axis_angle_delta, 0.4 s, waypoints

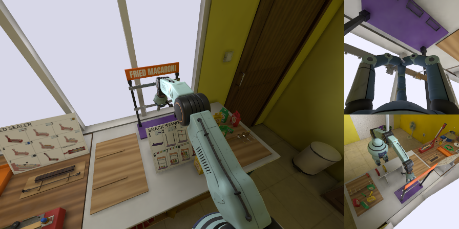R 770 11 1005, 35 5 -94, -4 100 4, 1, tips 0 -11 132, 7 4 132, -6 3 132. Base. Camera 47 180 1578, 70 -26 -66, -35 -94 0

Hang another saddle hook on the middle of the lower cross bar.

position: 0.0 0.0 -0.6; rotation: 0.36 0.93 0.00 0.7; gripper: 0.0; thumb: 0.0 0.8 -0.5; index: -0.3 -0.7 -0.4; middle: 0.4 -0.7 -0.5
base: 0.0 -0.1 0.0
